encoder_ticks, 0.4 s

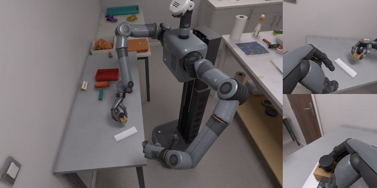R joints 107 23 -125 100 163 24 20, 524 137 964, -17 68 -71, 97 24 0, 34, tips 17 18 123, 26 69 125, 6 69 125, -14 43 56. L joints 73 108 -123 92 9 59 112, 429 424 1049, -19 -72 -67, -97 26 0, 12, tips 17 -26 123, 25 -67 125, 6 -44 75, -13 -40 67. Torso joints 747. Base. Camera 579 881 1873, -19 -70 -69, -95 32 -6
3266,2315,628,3184,3907,2326,2271,34,17,18,123,26,69,125,6,69,125,-14,43,56,2875,3282,651,3095,2148,2721,3318,12,17,-26,123,25,-67,125,6,-44,75,-13,-40,67,747,0,0,2048

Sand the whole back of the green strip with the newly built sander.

3291,2232,602,3145,3912,2348,2338,19,20,47,115,25,53,120,6,55,119,-13,43,56,2874,3283,651,3092,2148,2724,3318,13,17,-26,123,26,-67,125,6,-44,74,-13,-41,66,746,0,0,2048
